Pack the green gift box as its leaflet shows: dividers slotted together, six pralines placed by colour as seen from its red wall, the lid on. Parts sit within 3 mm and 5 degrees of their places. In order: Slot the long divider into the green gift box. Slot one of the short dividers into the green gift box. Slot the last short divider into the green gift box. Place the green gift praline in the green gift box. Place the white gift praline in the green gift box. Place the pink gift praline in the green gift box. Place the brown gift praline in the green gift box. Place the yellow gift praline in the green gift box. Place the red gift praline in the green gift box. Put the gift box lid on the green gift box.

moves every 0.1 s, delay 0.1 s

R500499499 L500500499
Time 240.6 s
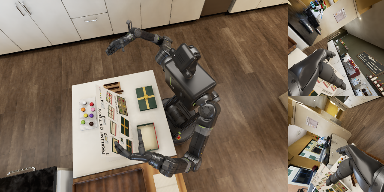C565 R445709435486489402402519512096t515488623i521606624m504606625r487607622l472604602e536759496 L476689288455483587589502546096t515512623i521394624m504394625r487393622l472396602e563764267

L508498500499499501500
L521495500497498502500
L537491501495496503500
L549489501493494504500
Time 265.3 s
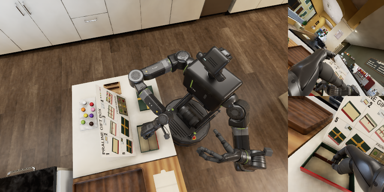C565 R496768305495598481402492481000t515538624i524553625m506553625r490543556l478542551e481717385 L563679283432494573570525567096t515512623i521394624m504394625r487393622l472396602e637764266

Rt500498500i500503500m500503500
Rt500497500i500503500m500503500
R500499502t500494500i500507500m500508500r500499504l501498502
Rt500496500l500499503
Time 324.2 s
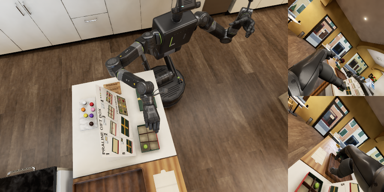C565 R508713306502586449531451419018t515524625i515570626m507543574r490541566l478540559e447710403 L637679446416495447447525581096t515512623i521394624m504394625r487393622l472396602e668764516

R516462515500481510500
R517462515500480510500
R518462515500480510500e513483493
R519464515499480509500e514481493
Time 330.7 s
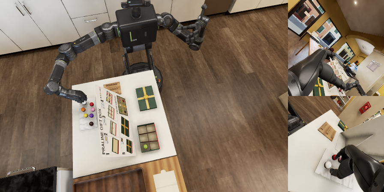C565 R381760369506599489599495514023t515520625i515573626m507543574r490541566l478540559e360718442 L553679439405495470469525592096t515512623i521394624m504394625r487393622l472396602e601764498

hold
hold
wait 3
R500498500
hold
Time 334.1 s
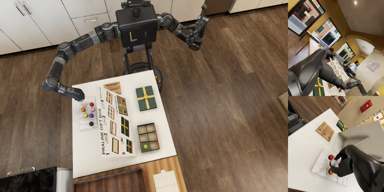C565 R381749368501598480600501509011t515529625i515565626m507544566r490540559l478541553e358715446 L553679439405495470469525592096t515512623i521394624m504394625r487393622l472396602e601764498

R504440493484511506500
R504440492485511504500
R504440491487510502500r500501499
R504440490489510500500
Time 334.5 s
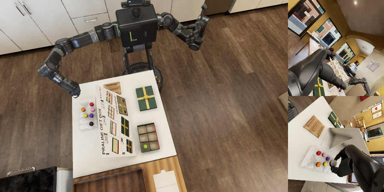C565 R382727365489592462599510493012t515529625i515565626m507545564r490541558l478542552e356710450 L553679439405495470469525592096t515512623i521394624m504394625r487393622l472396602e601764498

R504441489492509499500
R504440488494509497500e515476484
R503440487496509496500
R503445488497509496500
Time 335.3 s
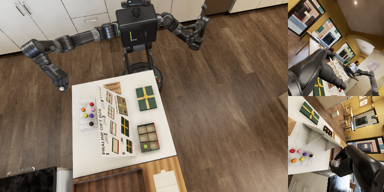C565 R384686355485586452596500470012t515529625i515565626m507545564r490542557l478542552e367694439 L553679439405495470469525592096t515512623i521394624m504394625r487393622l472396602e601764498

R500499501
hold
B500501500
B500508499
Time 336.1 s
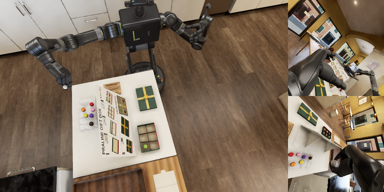C565 R391686358484586452595500468012t515529625i515565626m507545564r490542557l478542552e375693441 L562679441405495471470525592096t515512623i521394624m504394625r487393622l472396602e608764500

B499556493
B499551493
B499542494
B499527496
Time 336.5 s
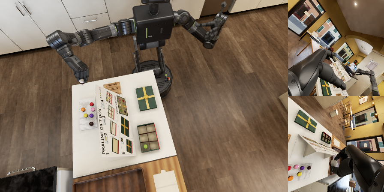C565 R412685366482586452594501466012t515529625i515565626m507545564r490542557l478542552e396693449 L584679445404494473472525593096t515512623i521394624m504394625r487393622l472396602e630764502

B501512500
B509507511
B521512527
B533522545
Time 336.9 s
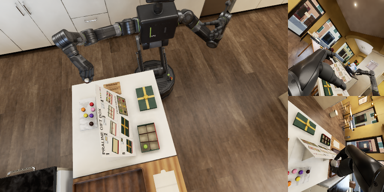C565 R418685364484586452595500468012t515529625i515565626m507545564r490542557l478542552e404693449 L589679446404495471471526592096t515512623i521394624m504394625r487393622l472396602e638764503

B542530557
B547534564
B546533563
B540529556
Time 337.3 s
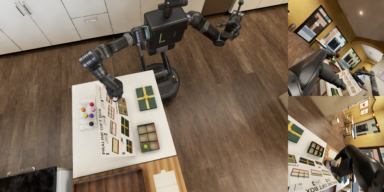C565 R465685335491586450599501484012t515529625i515565626m507545564r490542557l478542552e431693419 L619680443410494456456524586096t515512623i521394624m504394625r487393622l472396602e654765508

B531522543
B519513526
hold
hold
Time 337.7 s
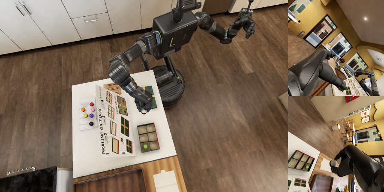C565 R495685321496586449600501494012t515529625i515565626m507545564r490542557l478542552e456693399 L637680446416494447447525581096t515512623i521394624m504394625r487393622l472396602e667764515

hold
hold
hold
hold
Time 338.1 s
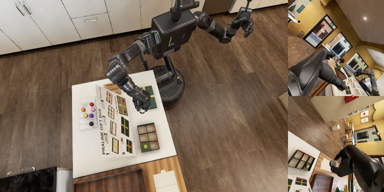C565 R492685322497586449600500494012t515529625i515565626m507545564r490542557l478542552e456693399 L635679446416495447447525581096t515512623i521394624m504394625r487393622l472396602e667764515

hold
hold
hold
Rt499509498i502489497
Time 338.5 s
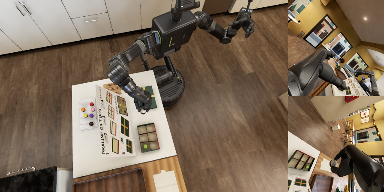C565 R493685321497586449600500494012t515529625i515565626m507545564r490542557l478542552e457693398 L636679446416495447447525581096t515512623i521394624m504394625r487393622l472396602e667764515

hold
R500500501
R498507497500504498500
R495517493499508495500
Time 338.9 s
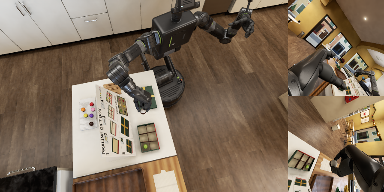C565 R493686321497586449600500494012t514528625i515565626m507545564r490542557l478542552e457693398 L636679446416495447447525581096t515512623i521394624m504394625r487393622l472396602e667764515

R494532488499512493500
R494545486499514492500
R495554485499513492500
R496555487500511493500
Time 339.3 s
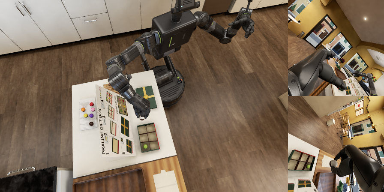C565 R491699316496586449597492478012t513528625i515565626m507545564r490542557l478542552e450702401 L635679446416495447447525581096t515512623i521394624m504394625r487393622l472396602e667764515

R497555487502509495500t502510498i501490498
R499555488504507496500e490515507
R500554488507506496500e496511503
R500555488510507495500e501509498
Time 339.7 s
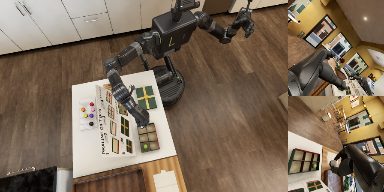C565 R490721311496588453593486467012t514528625i515565626m507545564r490542557l478542552e444711405 L635679446416495447447525581096t515512623i521394624m504394625r487393622l472396602e667764515

R500555488512507495500
R501556488514507496500
R502554488516507496500
R501553488517507497500
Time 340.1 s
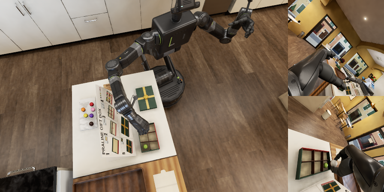C565 R490742307498595469589488456012t515528625i515565626m507545564r490542557l478542552e446714403 L635679446416495447447525581096t515512623i521394624m504394625r487393622l472396602e667764515

R501544491515506497500
R501534494511505498500
R501518498506503499500
hold
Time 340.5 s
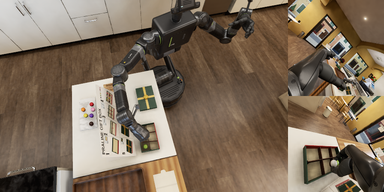C565 R491759304500599487585493448012t515528625i515565626m507545564r490542557l478542552e454718396 L636679446416495447447525581096t515512623i521394624m504394625r487393622l472396602e667764515

hold
hold
hold
R500507501
R500514501
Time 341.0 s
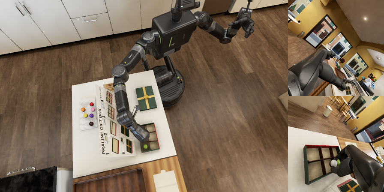C565 R491760304500599488585494448012t515528625i515565626m507545564r490542557l478542552e455719395 L635679446416495447447525581096t515512623i521394624m504394625r487393622l472396602e667764515

R499519501
R500516501
R500512501e500501500
R501509501
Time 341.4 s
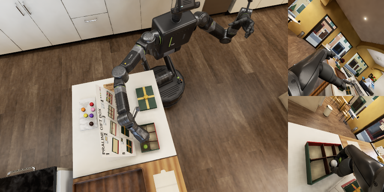C565 R490766304500599488585494448012t515528625i515565626m507545564r490542557l478542552e455721395 L636679446416495447447525581096t515512623i521394624m504394625r487393622l472396602e667764515

R500504501
hold
hold
hold
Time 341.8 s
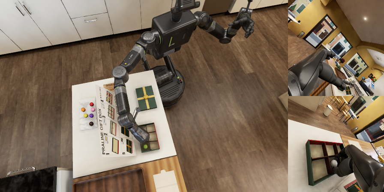C565 R491769304500599488585494448012t514528625i515565626m507545564r490542557l478542552e455721396 L636679446416495447447525581096t515512623i521394624m504394625r487393622l472396602e667764515

R500499501t501505499i501495499
R500498501t501500500i500500501
R500497501t500499500i500501500
R500497501t500498500i500501500
R500496501t500498500i500502499
R500495501t500497500
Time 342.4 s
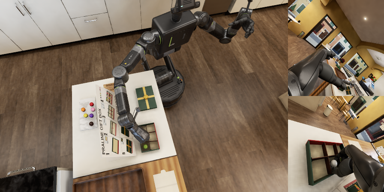C565 R491768304500599488585494448015t515526625i515567627m507545564r490542557l478542552e455721395 L636679446416495447447525581096t515512623i521394624m504394625r487393622l472396602e667764515

R500494501t500494499i500505499m500500502r500499502l500500502
R500492501t500495499i500503499m500501504r500499504l501498505
R500486501m500500506
R500479501499501500500i500499500m499500506l500500503
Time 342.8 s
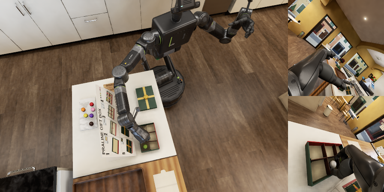C565 R491766304500599488585494448022t515522624i515571625m507545567r490541560l479540556e455721396 L636679446416495447447525581096t515512623i521394624m504394625r487393622l472396602e667764515

R502470501496503500500t500501500m499499505r500500502l500500502
R505464500491506500500t500502500m500500502
R509459497486509499500m500500502r500500502l501499502
R513458494483511498500t500502500m500500502r500500502
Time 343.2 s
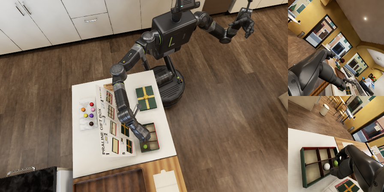C565 R492755303499598481582490444020t515522624i515570626m506544572r490541563l479540558e452718397 L636679446416495447447525581096t515512623i521394624m504394625r487393622l472396602e667764515

R516457492482512496500
R518455490482512495500r500500502
R520452488483512494500e498492502
R519449486485513492500e503489498
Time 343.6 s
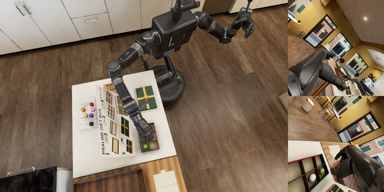C565 R497739299499591459572472436019t515524624i515570626m506544574r490541565l479539559e447716401 L635679446416495447447525581096t515512623i521394624m504394625r487393622l472396602e667764515

R514446485488514491500
R505451486492514491500
R490482493496515492500
R476519501501515493500
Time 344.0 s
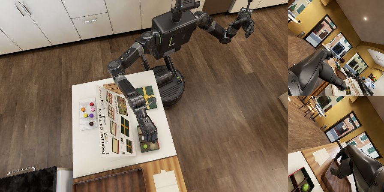C565 R502720293501585447556456430019t515524624i515570626m506544574r490541565l479539559e449711400 L636679446416495447447525581096t515512623i521394624m504394625r487393622l472396602e667764515

R470548505505515492500
R474557506508515490500
R481559506510514489500
R486555505511513488500
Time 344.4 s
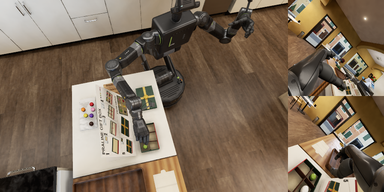C565 R492737294500588453535456417019t515524624i515570626m506544574r490541565l479539559e445715403 L635679446416495447447525581096t515512623i521394624m504394625r487393622l472396602e667764515

R489547504511511490500
R492536502509509492500e501503499
R496520502506506495500
hold
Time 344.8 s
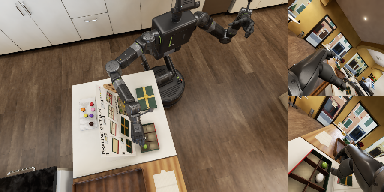C565 R488755295506593465518464408019t515524624i515570626m506544574r490541565l479539559e444719404 L635679446416495447447525581096t515512623i521394624m504394625r487393622l472396602e667764515

hold
hold
R501499501
R501500501
R500506501
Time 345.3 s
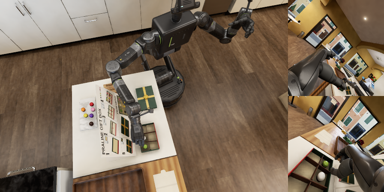C565 R488756296506594466516465408019t515524624i515570626m506544574r490541565l479539559e444718404 L635679446416495447447525581096t515512623i521394624m504394625r487393622l472396602e667764515

R499513500500499500500
R499517500
R500515500
R501510500
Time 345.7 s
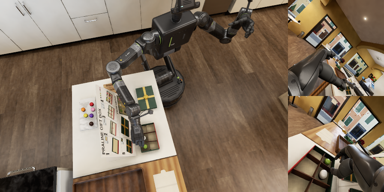C565 R488761295507594466517465408019t515524624i515570626m506544574r490541565l479539559e444719404 L635679446416495447447525581096t515512623i521394624m504394625r487393622l472396602e667764515

R501506500
R501502499
R501500498
R501499497
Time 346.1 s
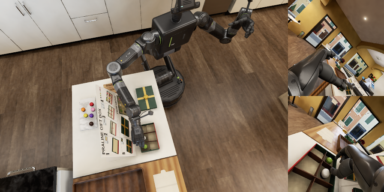C565 R488764295507594466517465408019t515524624i515570626m506544574r490541565l479539559e445720403 L635679446416495447447525581096t515512623i521394624m504394625r487393622l472396602e667764515

R501498497
hold
hold
hold
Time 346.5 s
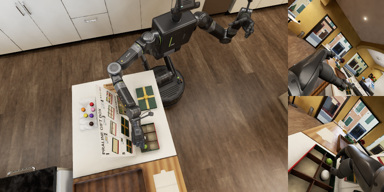C565 R488764294507594466517465408019t515524624i515570626m506544574r490541565l479539559e446721403 L636679446416495447447525581096t515512623i521394624m504394625r487393622l472396602e667764515

R500498500
R500499499
hold
hold
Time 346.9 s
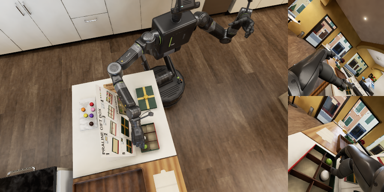C565 R488764293507594466517465408019t515524624i515570626m506544574r490541565l479539559e446721402 L635679446416495447447525581096t515512623i521394624m504394625r487393622l472396602e667764515

hold
R500494504t500497500i500503500
R499490508
R499482508i500502500
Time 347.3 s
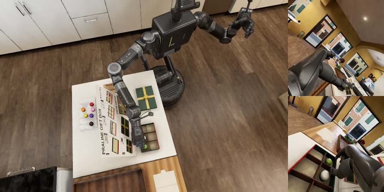C565 R488763294507594466517465408021t515522624i515572626m506544574r490541565l479539559e446721402 L636679446416495447447525581096t515512623i521394624m504394625r487393622l472396602e667764515

R499476506500499501500
R502465504498496503500
R503458505495492506500
R505450508492489508500
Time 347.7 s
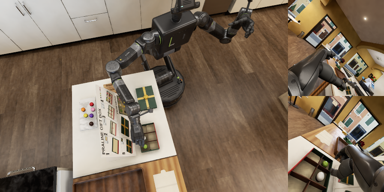C565 R488753296506593465521464409023t515521624i515573626m506544574r490541565l479539559e444719404 L635679446416495447447525581096t515512623i521394624m504394625r487393622l472396602e667764515

R506447510491487510500
R509443512492485511500
R510443514493485511500e498488502
R511443515494485511500e500485500
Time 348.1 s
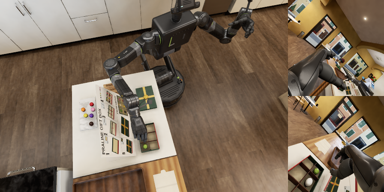C565 R491733299501589455541459419023t515521624i515573626m506544574r490541565l479539559e442716406 L635679446416495447447525581096t515512623i521394624m504394625r487393622l472396602e667764515

R512442516494485511500
R512444516496484510500
R512442517497484510500
R513443517498484509500
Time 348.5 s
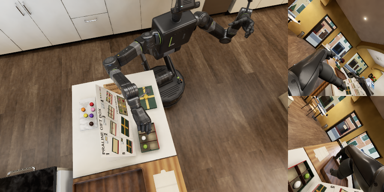C565 R495712304498586449562461432023t515521624i515573626m506544574r490541565l479539559e442711406 L635679446416495447447525581096t515512623i521394624m504394625r487393622l472396602e667764515

R513445518499485508500
R513454518501487507500
R511465517501490505500
R507481511501494503500
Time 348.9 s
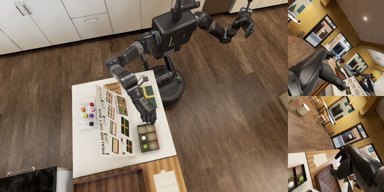C565 R499693311499585448577467445023t515521624i515573626m506544574r490541565l479539559e448704402 L636679446416495447447525581096t515512623i521394624m504394625r487393622l472396602e667764515

R503491505
hold
hold
hold
